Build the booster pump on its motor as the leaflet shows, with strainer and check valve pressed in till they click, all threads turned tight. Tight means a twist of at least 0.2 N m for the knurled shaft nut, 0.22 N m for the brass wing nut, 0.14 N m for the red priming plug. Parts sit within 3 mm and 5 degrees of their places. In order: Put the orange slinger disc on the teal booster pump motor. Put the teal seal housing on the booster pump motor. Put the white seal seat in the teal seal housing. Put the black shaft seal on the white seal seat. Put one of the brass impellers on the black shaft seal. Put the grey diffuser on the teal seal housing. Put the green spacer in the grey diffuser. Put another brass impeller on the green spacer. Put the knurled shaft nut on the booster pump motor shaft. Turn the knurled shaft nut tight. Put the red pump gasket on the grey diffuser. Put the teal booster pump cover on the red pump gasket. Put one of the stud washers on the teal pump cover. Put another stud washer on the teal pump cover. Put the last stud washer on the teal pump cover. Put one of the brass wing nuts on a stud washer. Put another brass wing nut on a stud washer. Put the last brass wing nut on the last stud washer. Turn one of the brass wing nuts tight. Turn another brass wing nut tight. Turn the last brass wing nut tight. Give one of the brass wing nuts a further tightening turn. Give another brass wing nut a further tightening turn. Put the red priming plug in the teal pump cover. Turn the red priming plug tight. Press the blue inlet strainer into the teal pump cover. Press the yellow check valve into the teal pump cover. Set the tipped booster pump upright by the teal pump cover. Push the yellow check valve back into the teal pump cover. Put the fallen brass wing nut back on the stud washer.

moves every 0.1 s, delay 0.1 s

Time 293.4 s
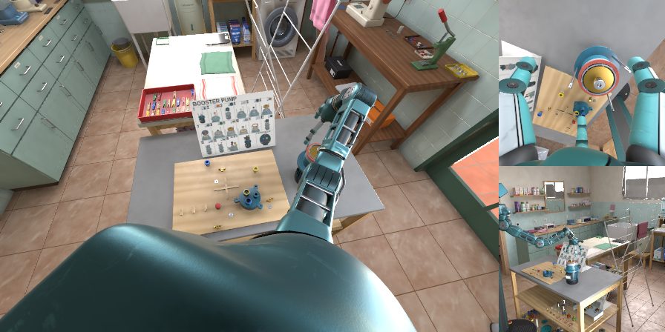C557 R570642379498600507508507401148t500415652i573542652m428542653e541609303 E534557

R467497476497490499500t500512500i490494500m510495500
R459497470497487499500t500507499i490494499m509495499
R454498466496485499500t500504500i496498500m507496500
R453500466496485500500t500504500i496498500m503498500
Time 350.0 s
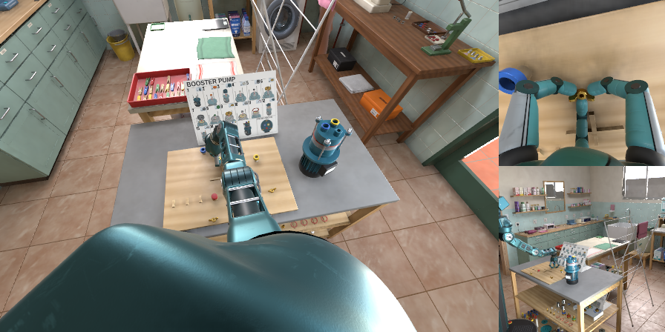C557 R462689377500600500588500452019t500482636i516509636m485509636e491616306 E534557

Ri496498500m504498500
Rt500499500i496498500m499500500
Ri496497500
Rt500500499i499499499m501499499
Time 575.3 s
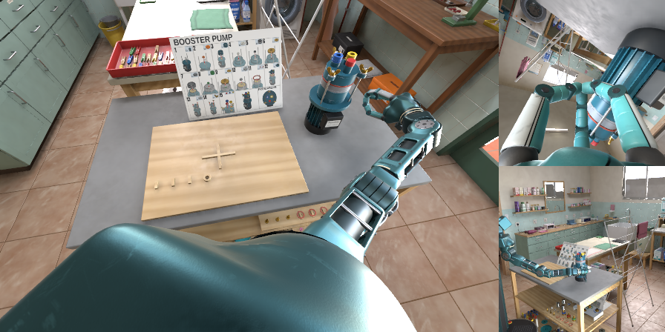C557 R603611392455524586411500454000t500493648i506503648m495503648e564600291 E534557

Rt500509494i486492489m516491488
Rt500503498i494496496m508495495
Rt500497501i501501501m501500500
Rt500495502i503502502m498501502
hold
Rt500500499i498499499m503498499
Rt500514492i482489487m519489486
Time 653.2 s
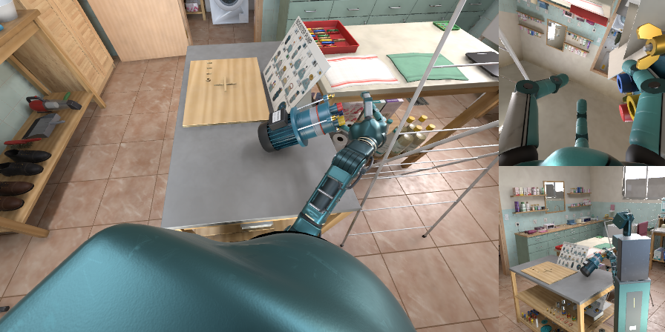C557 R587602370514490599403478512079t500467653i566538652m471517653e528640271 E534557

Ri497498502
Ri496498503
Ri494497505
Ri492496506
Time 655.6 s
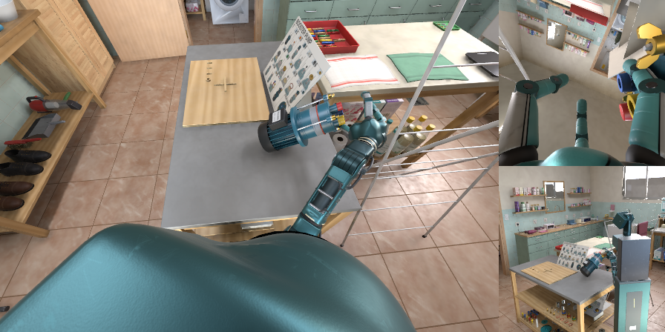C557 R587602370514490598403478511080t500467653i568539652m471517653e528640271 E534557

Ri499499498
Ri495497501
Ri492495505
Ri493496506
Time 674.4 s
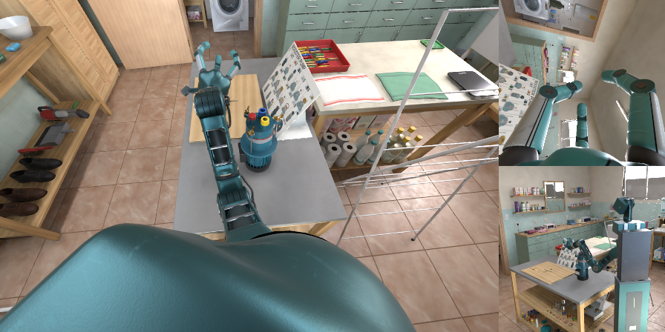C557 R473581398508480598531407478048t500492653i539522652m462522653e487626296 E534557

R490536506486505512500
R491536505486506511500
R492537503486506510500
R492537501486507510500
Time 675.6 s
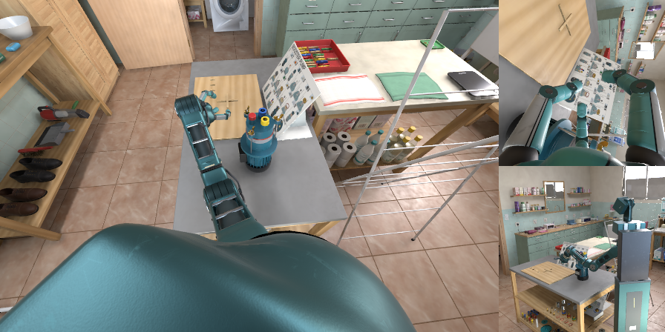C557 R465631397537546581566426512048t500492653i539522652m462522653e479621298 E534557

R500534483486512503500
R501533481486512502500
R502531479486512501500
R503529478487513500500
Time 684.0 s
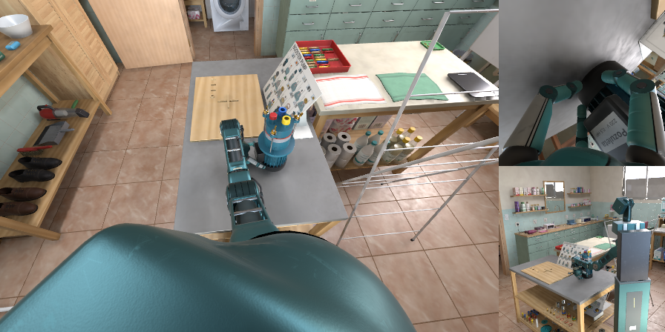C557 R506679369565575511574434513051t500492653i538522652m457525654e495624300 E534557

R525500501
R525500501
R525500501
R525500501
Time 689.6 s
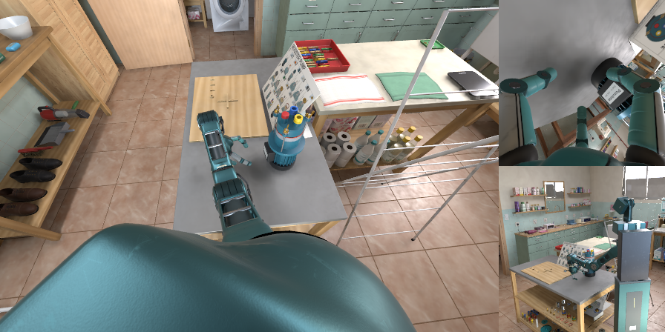C557 R489666365566574510573433512089t500447653i545526653m455526653e485622299 E534557

R490493502
R491493502
R493495502
hold
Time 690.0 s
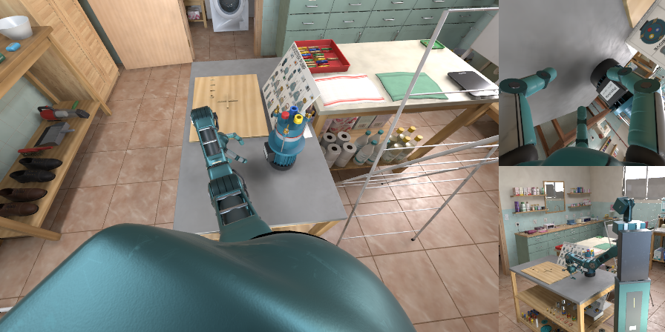C557 R485663366566574510573433512089t500447653i546526653m454526653e482619301 E534557

hold
hold
hold
hold
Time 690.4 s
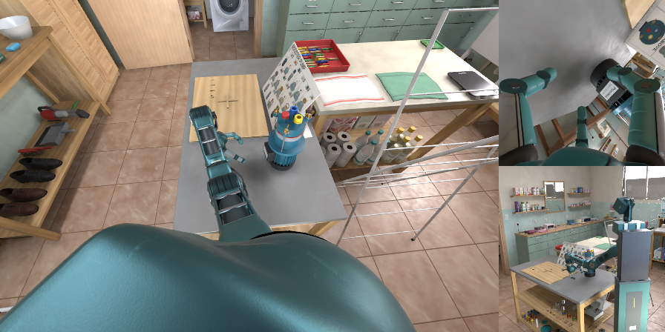C557 R484663367566574510573433512089t500447653i546526653m454526653e482618302 E534557

hold
hold
hold
hold
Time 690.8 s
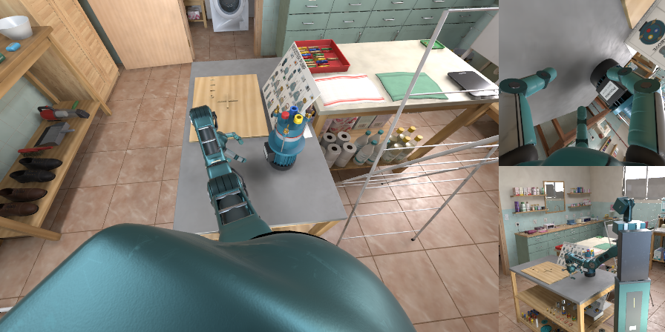C557 R484663367566574510573433512089t500447653i546526653m454526653e482618302 E534557

done
